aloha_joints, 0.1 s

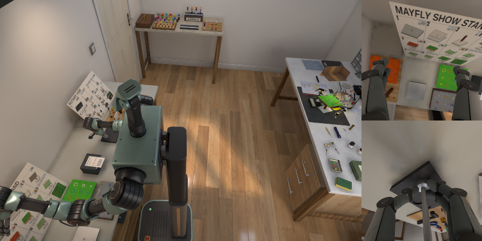R joints 16 19 71 2 -97 34, 457 -443 45, -17 -26 -95, 77 -64 4, 14, tips 0 -14 143, 12 18 146, -12 15 146. L joints 44 0 84 0 -110 90, 654 239 324, 30 0 -96, 0 -100 0, 126, tips 0 75 145, 12 -74 147, -12 -74 147. Torso joints 891. Base. Camera -131 567 1384, 1 -66 -75, -100 -1 0
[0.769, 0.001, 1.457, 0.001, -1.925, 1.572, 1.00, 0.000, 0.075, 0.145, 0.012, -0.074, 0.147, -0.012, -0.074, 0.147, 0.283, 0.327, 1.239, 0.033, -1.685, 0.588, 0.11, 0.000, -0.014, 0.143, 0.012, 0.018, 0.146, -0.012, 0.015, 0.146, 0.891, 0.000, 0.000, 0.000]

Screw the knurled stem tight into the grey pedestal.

[0.771, 0.000, 1.455, 0.000, -1.925, 1.572, 1.00, 0.000, 0.075, 0.145, 0.012, -0.074, 0.147, -0.012, -0.074, 0.147, 0.389, 0.352, 1.072, 0.135, -1.724, 0.997, 0.00, 0.000, 0.005, 0.135, 0.012, -0.001, 0.138, -0.012, -0.001, 0.140, 0.890, 0.000, 0.000, 0.000]
